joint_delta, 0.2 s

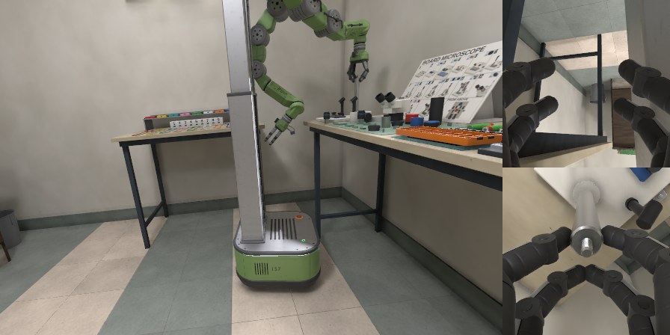R joints -46 51 11 37 137 124 37, 501 232 1033, -1 -1 -100, -83 56 0, 20, tips 18 -17 146, 18 19 146, -18 4 146, -18 -7 146. L joints -9 -43 22 73 144 115 -126, -11 205 731, -67 8 -74, -11 -99 0, 50, tips 18 33 147, 18 -33 147, -18 -33 147, -18 33 147. Torso joints 842. Base. Camera 47 -1208 943, -13 96 -26, 99 11 -8

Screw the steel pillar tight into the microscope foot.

R509502478530494516760484t500510496i499485494m500485492r500514493 L499500500500501500501501t500500500i500500500m500500500r500500500 B500500500
